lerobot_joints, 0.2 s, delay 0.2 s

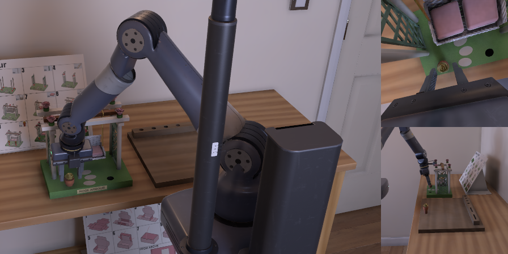R joints -48 55 85 -19 31 63, 433 358 63, 24 1 -97, 2 -100 -1, 42. Torso joints 568. Base. Camera -956 584 1021, 80 -34 -49, -35 -93 8
{"j1.pos": -48.0, "j2.pos": 55.0, "j3.pos": 84.8, "j4.pos": -19.2, "j5.pos": 31.5, "j6.pos": 62.8, "grip.pos": 38, "t1.pos": 567.5, "forward.pos": 0.0, "left.pos": 0.0, "turn_left.pos": 0.0}

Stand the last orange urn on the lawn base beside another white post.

{"j1.pos": -42.9, "j2.pos": 42.4, "j3.pos": 97.9, "j4.pos": -14.3, "j5.pos": 27.9, "j6.pos": 42.3, "grip.pos": 42, "t1.pos": 567.4, "forward.pos": 0.2, "left.pos": -0.1, "turn_left.pos": 0.0}
